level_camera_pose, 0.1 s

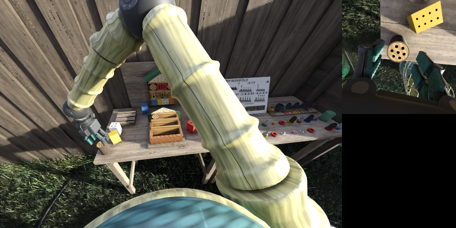R -407 544 384, 1 100 -1, 100 -1 -7, 66. Base. Camera 668, 0 67 74, 100 0 0
R398636346501600499600499493066 B500500500

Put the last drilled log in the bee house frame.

R398636346500600499600499493066
